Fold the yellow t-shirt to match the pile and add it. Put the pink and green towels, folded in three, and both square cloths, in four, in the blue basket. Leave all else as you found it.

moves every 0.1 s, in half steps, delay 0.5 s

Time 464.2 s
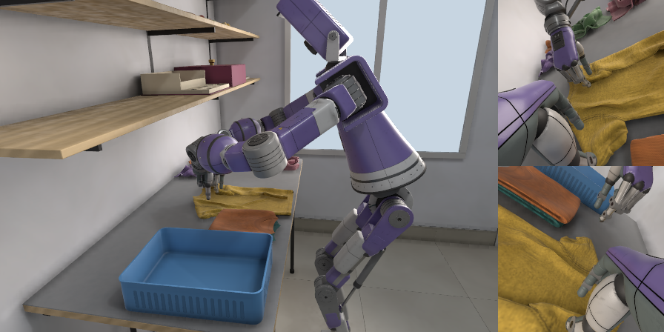C518 R463623573500600500467500405018t515524624i515570626m506543575r490540566e534561625 L458611526500600500514500401021t515479624i515428626m507457574r490460566e508552447

R574476465498498499500
R584478460498496499500
R585482458e529494527
R575484463501498498500
R556486473501498498500
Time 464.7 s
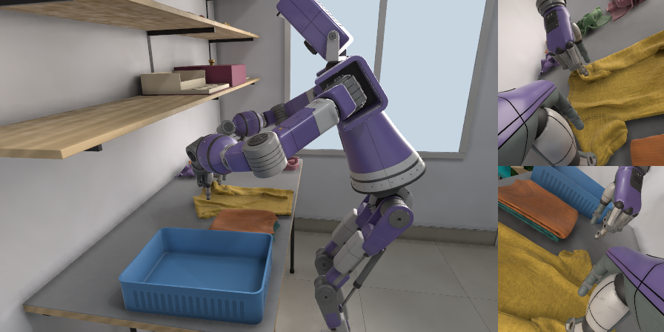C518 R469614570500600500468500405020t515522624i515571626m506543575r490540566e538558632 L458611526500600500514500401021t515479624i515428626m507457574r490460566e508552447

R531492485
R510498495
hold
hold
R519504483500498500500 L499502502500498500500
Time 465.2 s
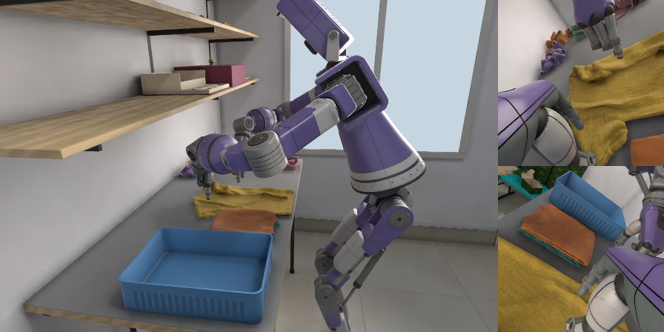C518 R490609561500600500470500405020t515522624i515571626m506543575r490540566e545557638 L458611525500600500514500401021t515479624i515428626m507457574r490460566e508552447

R537510467 L497506503t500501500i500499500
R552512455500498500500 L498510506500498500500
R558512451 L498510506500498500500
R564514446500498500500 L498512506500496500500t500501500
R569514444 L495512507i500499500
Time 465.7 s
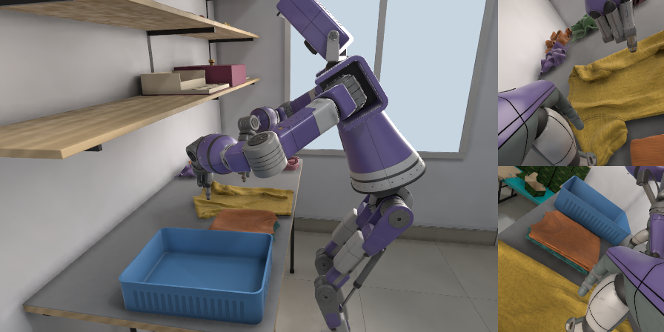C518 R494608558500600500471500404020t515522624i515571626m506543575r490540566e546557639 L458611526500600500515500401021t515479624i515428626m507457574r490460566e508552447

R569516444498498499500 L497514508500498500500
R567518443498498499500 L497514508500498500500t500501500
R561518448500498500500 L498516506500498500500
R555520452 L498518506500498500500
R546522459500498500500 L498526506500498500500
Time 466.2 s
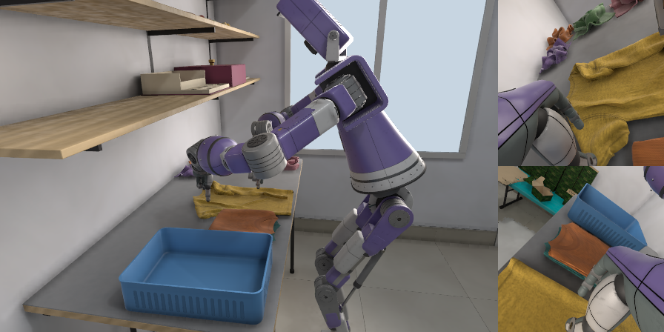C518 R510612545500600500472500404020t515522624i515571626m506543575r490540566e547564635 L457614527500600500517500402023t515480624i515427626m507457574r490460566e507553449

R537526467 L499534508
R528536474500498500500 L499542508
R523548478e512522483 L499546508
R516550485 L500540506
R512548490 L501536504
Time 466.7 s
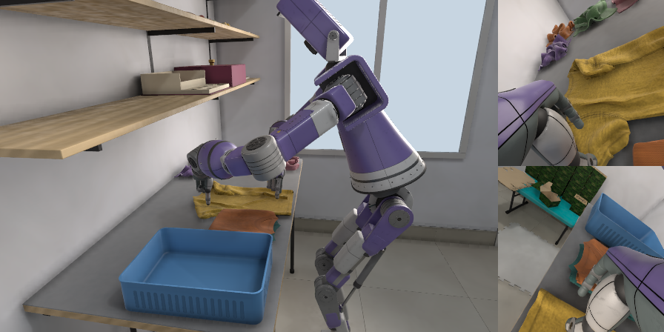C518 R526617532500600500474500403020t515522624i515571626m506543575r490540566e549574627 L457619529500600500519500402024t515480624i515426626m507457574r490460566e507556451

R504534495 L499524502e499504508
R500524500 L500518500
R499514502 L500512500
R500512500 L500510500
R500506500 L500504500
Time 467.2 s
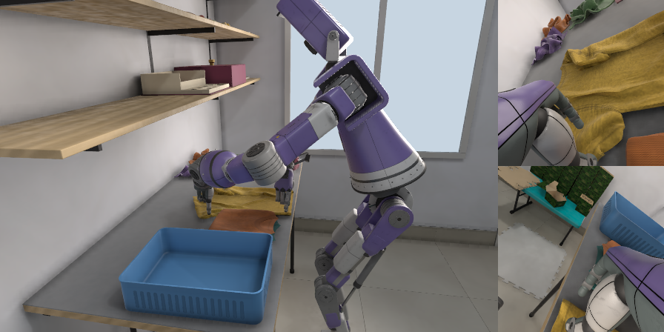C518 R531628526500600500475500403020t515522624i515571626m506543575r490540566e553580622 L456629531500600500519500402024t515480624i515426626m507457574r490460566e507561456

hold
hold
Rt500502500i500498500 Lt500499500i499501500
Rt500505499i500495499m500500499r500500499 Lt501493499i501507499m500500499r500500499
R500502500t500502500i500498500r500500499 Lt501486497i501514497m500500497r500500497
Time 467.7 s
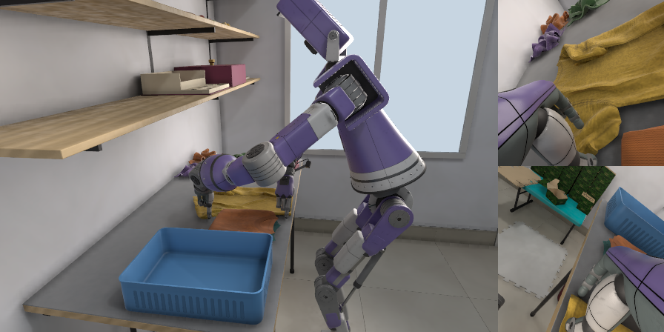C518 R531632526500600500475500403020t515522624i515571626m506543575r490540566e554581622 L456632531500600500519500402024t515480624i515426626m507457574r490460566e507561457

Rt501506499i501495499 Lt501482496i502517496
Rt500501500i499499500m500500501r500500501 Li501513497m500500497r500500497
Ri500498500m500500501r500500501 Lt501492498m500500497r500500497
Rt501508499i501493499m500500499r500500499 Lt500499501i500501501m500500497
Rt501515497i502486496m500500497r500500497 Lt500502502i500498502m500500497r500500497
Rt502518496i502485495 Lt499503502
Rt501514496i501489496m500500497r500500497 Lt499504501i499496501m499500500r499500500
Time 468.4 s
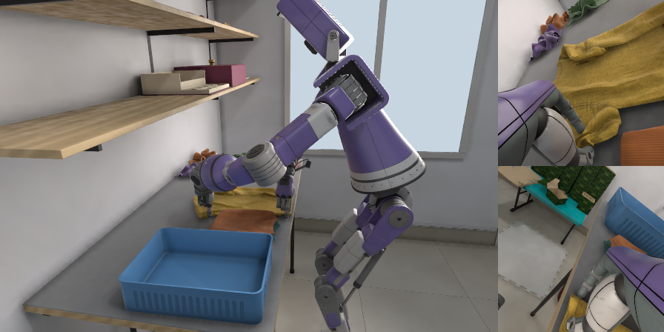C518 R531632526500600500475500403016t515524624i516567625m506543574r490540565e554581622 L457633531500600500519500402002t516465621i517441622m507457572r490459563e507562457

Rm500500497r500500497 Lt500506501i499494501m500500502r500500504
Rt500505499i500496500m500500497 Lt500508501i499492501m500500502r500501506
Rt500503500i500498501m500500497r500500497 Lt500506501i499494501m500500502r500500505
Rt500500501i500500501m500500497 Li499495501m500500502r500500503
Rr500501498 L500502500t500499501i499500501m500500505
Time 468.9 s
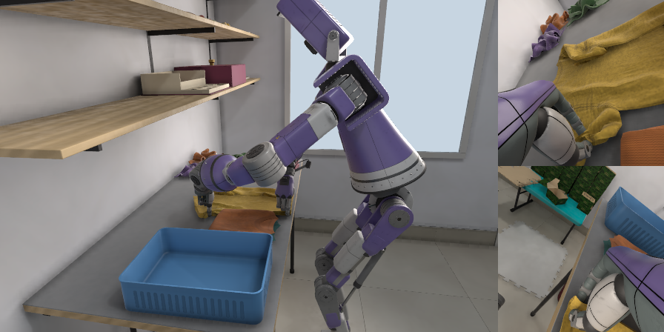C518 R531633526500600500475500403000t516538622i517554621m506543571r490540563e554581622 L456633531500600500519500402000t516465623i517442624m507456567r490459559e507561457

Rt500499501i499502501m500500501r500500501 Lt500493499i500503499m500500503
Rt500496501i499505501m500499503r500500504 Lt501487497i501510497m500500499r500500497
Rt500494502i499508502m500500507r500499506 Lt501483495i502515495m500500497
Rt500493502r500500506 Lt501489497i502511497m500500497r500500497
Rt500493502m500501504 Lt500495499i501505499m500500497r500500497
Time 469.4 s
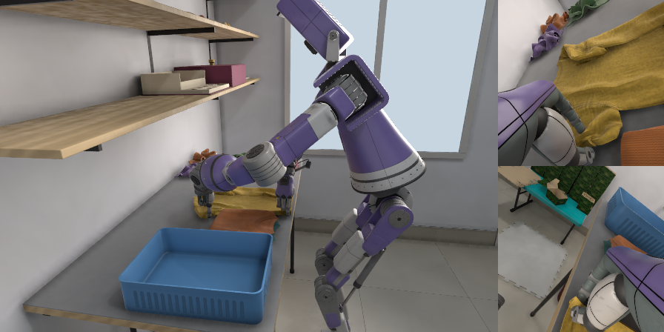C518 R531633526500600500475500403000t515537622i517554623m506543567r490540559e554581622 L456633531500600500519500402012t515473624i515434625m507457571r490460566e507561457

Rt500497501i500499500 Lt500494498i501506498m500500497
Lt500491497i501508497m500500497r500500497
Rt500501500i500498500 Li501509497m500500497r500499497
Rt500503499i500497499 Lt501490497m500500497
Rt501510497i501491497m500500498r500500498 Li502510497m500500497r500499497
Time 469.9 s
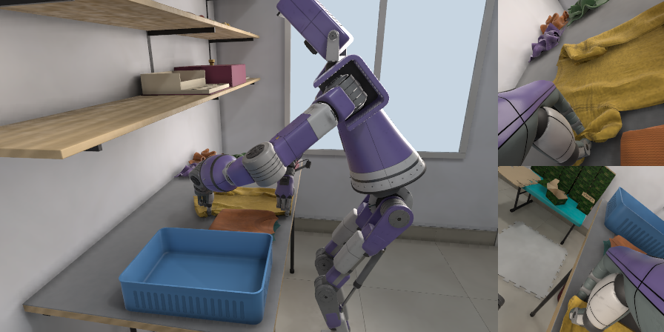C518 R531632526500600500475500403003t515534624i516562625m506543573r490540565e554581622 L456633531500600500519500402000t516461622i517444623m507457570r490460563e507562457

R500504500t501516495i502486495m500500497r500500497 Lm500499498
Rt501515495i502487495m500500497 Lt501489496i502511496m500499498r500499498
Rt501512496i502490496m500500497r500500497
Rm500500497r500500497 Lt500488496r500498499
Rm500500497
